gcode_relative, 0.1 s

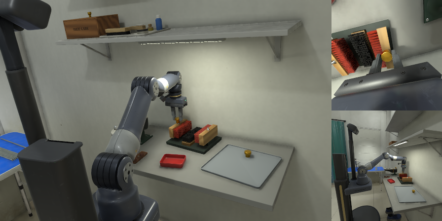R 710 4 122, -1 0 -100, 22 97 0, 30. Base. Camera -600 -501 697, 86 37 -35, 36 -93 -11

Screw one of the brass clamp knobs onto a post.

G91 G1 X0.7 Y-0.9 Z0.0 A0.0 B-0.1 C-2.0 S0.0
